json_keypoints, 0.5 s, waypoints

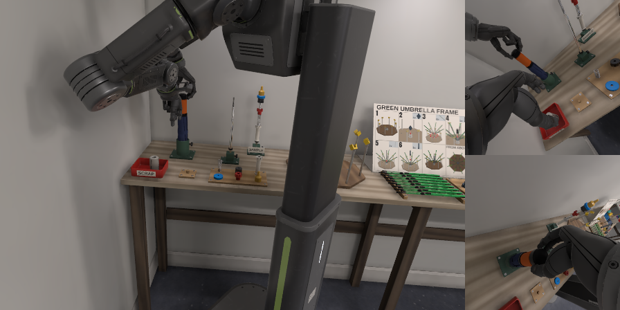R 553 -132 266, 9 20 -98, -39 -89 -22, 32, tips 12 17 105, 20 61 105, 5 61 105, -8 35 47, -18 35 43. L 402 42 231, 0 0 -100, -59 81 0, 60, tips 13 -3 104, 20 -75 105, 6 -75 105, -9 -33 56, -18 -33 50. Base. Camera -380 720 545, 56 -73 -39, -77 -63 6
{"right": {"points": [542.3, -155.7, 383.0, 563.2, -108.9, 271.5, 543.1, -155.1, 260.3], "thumb": [11.8, 16.8, 104.6], "index": [20.1, 61.2, 105.3], "middle": [5.0, 60.9, 105.1], "ring": [-7.8, 35.3, 47.2], "little": [-18.4, 35.3, 43.1]}, "left": {"points": [401.4, 41.4, 351.1, 378.3, 74.0, 231.1, 425.1, 9.5, 231.0], "thumb": [12.6, -3.0, 104.3], "index": [20.2, -75.4, 105.2], "middle": [5.7, -75.2, 104.9], "ring": [-8.7, -33.5, 55.8], "little": [-18.1, -32.9, 50.3]}, "base": [0.0, 0.0, 0.000]}

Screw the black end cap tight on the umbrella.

{"right": {"points": [569.6, -152.7, 383.5, 534.9, -110.1, 272.8, 571.9, -154.6, 260.0], "thumb": [11.7, 12.8, 104.6], "index": [20.1, 65.2, 105.3], "middle": [5.0, 64.9, 105.1], "ring": [-7.8, 33.2, 50.1], "little": [-17.4, 33.3, 46.1]}, "left": {"points": [401.4, 41.6, 351.2, 378.1, 73.7, 231.1, 424.8, 8.7, 231.3], "thumb": [12.7, -2.2, 104.4], "index": [20.2, -75.3, 105.1], "middle": [5.6, -74.9, 104.9], "ring": [-8.8, -33.4, 55.8], "little": [-17.8, -33.0, 50.4]}, "base": [0.1, -0.1, 0.000]}
